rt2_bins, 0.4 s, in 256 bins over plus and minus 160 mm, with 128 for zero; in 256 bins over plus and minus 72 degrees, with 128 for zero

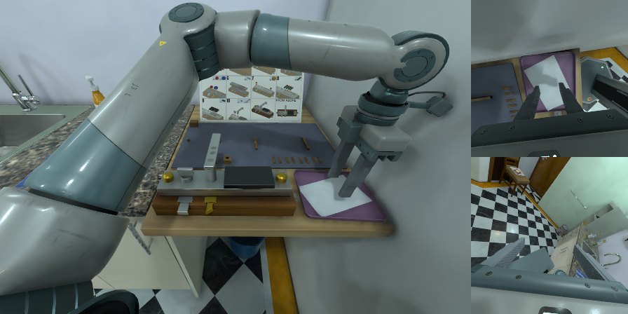R -145 -3 443, -37 78 -50, 60 61 52, 128. L 497 -86 38, -1 0 -100, -93 -37 0, 50. Base. Head 22 39. Camera 133 33 351, 72 30 -63, 38 -92 0

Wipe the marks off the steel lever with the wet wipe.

0 128 128 128 128 128 128 0 128 130 127 128 128 128 155 128 128 128 128 128
